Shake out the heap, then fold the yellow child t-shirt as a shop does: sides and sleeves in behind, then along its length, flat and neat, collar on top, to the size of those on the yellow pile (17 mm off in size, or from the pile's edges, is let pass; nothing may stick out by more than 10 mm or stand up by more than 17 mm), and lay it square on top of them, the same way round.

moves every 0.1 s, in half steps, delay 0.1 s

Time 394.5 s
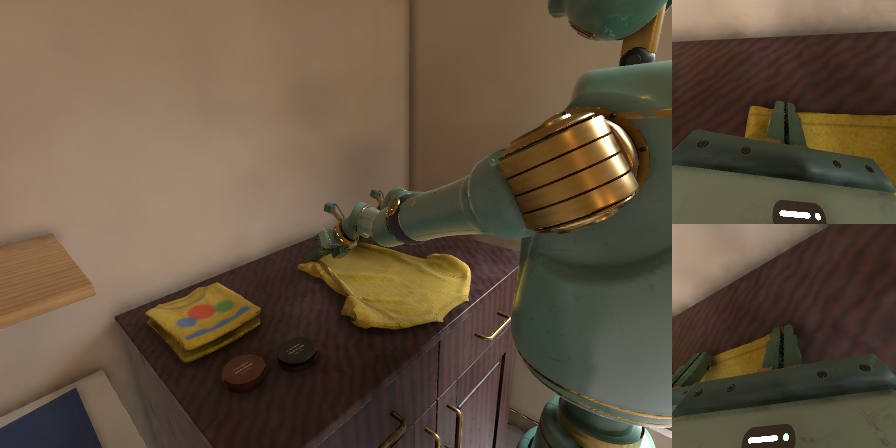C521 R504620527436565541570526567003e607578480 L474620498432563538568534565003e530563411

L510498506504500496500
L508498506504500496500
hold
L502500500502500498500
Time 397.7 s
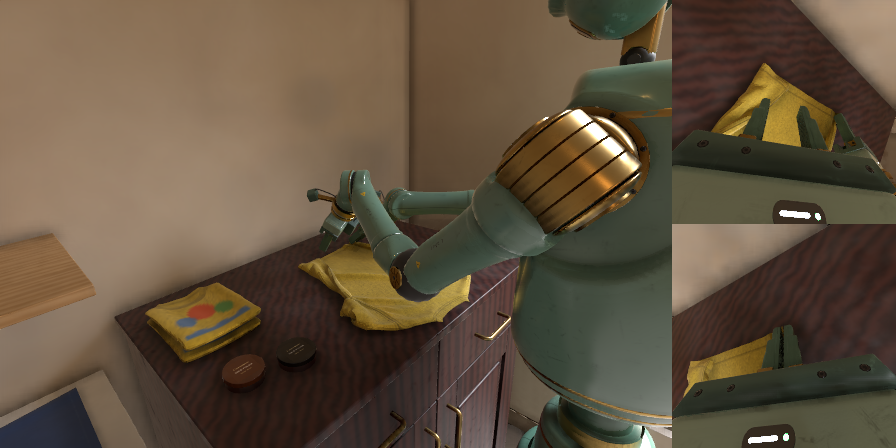C521 R504620527436565541570526567003e607577480 L487603485464581546544472585039e530583396

L511478454501478472500e504508494
L509476458503478472500e502504496
L507484472502486482500e502502500
hold
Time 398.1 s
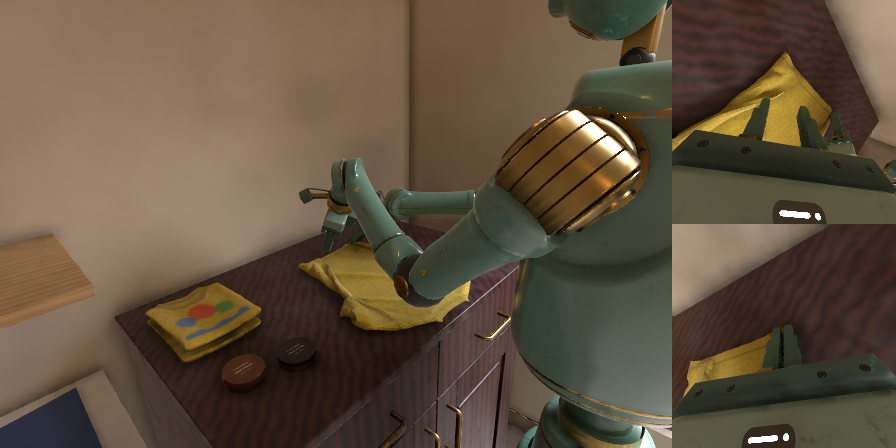C521 R504620527436565541570526567003e607578480 L489598476474586543524462589039e531585394

hold
hold
hold
Le472498487
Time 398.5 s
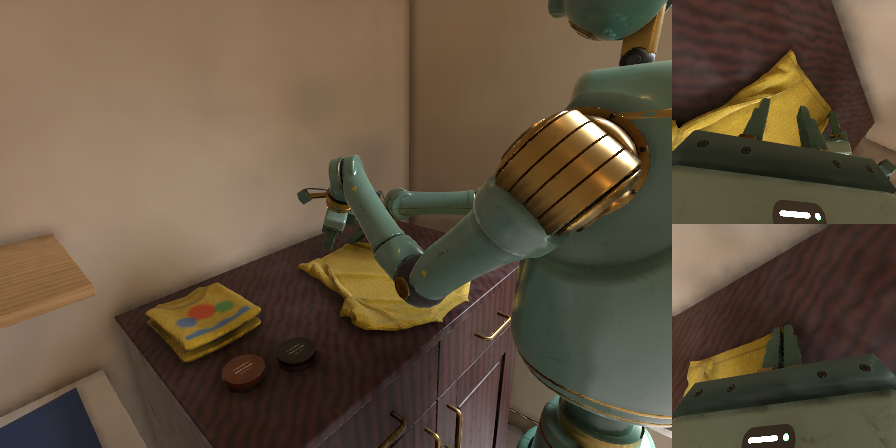C521 R504620528436565541570526567003e607578480 L489598474476587542521462590039e531585394

Le443494473
L500498500e429488468
L500498500e429480470
Le429474470
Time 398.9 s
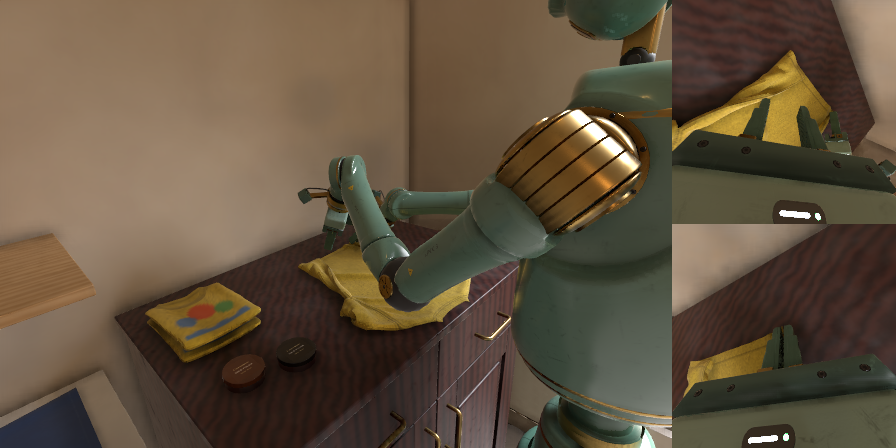C521 R504620527436565541570526567003e607577480 L489597475475587542521462590039e522584390

Le429468470
Le429460474
Le433452476
L502498490500496494500e445458477
